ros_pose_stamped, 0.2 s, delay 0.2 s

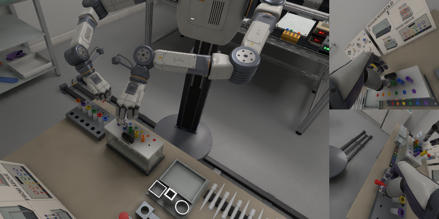R 460 -317 883, -11 1 -99, 27 96 -2, 2, tips 15 35 124, 17 58 126, 6 44 66, -10 42 58, -22 41 53. L 620 -119 998, 17 5 -98, -99 -1 -17, 26, tips 15 -26 125, 23 -67 125, 6 -67 125, -10 -40 66, -21 -39 60. Camera 1085 157 1593, -68 -20 -71, -37 92 9
right_pose: {position: {x: 0.4601, y: -0.3167, z: 0.8828}, orientation: {x: -0.136, y: -0.989, z: 0.003, w: 0.053}}
right_gripper: {position: 0.0016}
right_thumb: {thumb_x: 0.0153, thumb_y: 0.0346, thumb_z: 0.1243}
right_index: {index_x: 0.0165, index_y: 0.0582, index_z: 0.1257}
right_middle: {middle_x: 0.0063, middle_y: 0.0442, middle_z: 0.0658}
right_ring: {ring_x: -0.0102, ring_y: 0.0419, ring_z: 0.0582}
right_little: {little_x: -0.0218, little_y: 0.0411, little_z: 0.0531}
left_pose: {position: {x: 0.6204, y: -0.1193, z: 0.9982}, orientation: {x: -0.709, y: 0.700, z: -0.041, w: 0.077}}
left_gripper: {position: 0.0260}
left_thumb: {thumb_x: 0.0149, thumb_y: -0.0262, thumb_z: 0.1247}
left_index: {index_x: 0.0235, index_y: -0.0675, index_z: 0.1254}
left_middle: {middle_x: 0.0059, middle_y: -0.0670, middle_z: 0.1255}
left_ring: {ring_x: -0.0100, ring_y: -0.0404, ring_z: 0.0661}
left_little: {little_x: -0.0215, little_y: -0.0387, little_z: 0.0596}

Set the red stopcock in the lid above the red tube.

right_pose: {position: {x: 0.5242, y: -0.2915, z: 0.9503}, orientation: {x: -0.181, y: -0.971, z: 0.006, w: 0.155}}
right_gripper: {position: 0.0000}
right_thumb: {thumb_x: 0.0160, thumb_y: 0.0425, thumb_z: 0.1224}
right_index: {index_x: 0.0171, index_y: 0.0500, index_z: 0.1232}
right_middle: {middle_x: 0.0063, middle_y: 0.0452, middle_z: 0.0638}
right_ring: {ring_x: -0.0103, ring_y: 0.0422, ring_z: 0.0577}
right_little: {little_x: -0.0217, little_y: 0.0415, little_z: 0.0519}
left_pose: {position: {x: 0.5961, y: -0.1602, z: 1.0285}, orientation: {x: -0.572, y: 0.773, z: -0.185, w: 0.204}}
left_gripper: {position: 0.0257}
left_thumb: {thumb_x: 0.0150, thumb_y: -0.0260, thumb_z: 0.1247}
left_index: {index_x: 0.0234, index_y: -0.0668, index_z: 0.1254}
left_middle: {middle_x: 0.0058, middle_y: -0.0670, middle_z: 0.1255}
left_ring: {ring_x: -0.0101, ring_y: -0.0406, ring_z: 0.0654}
left_little: {little_x: -0.0212, little_y: -0.0387, little_z: 0.0597}
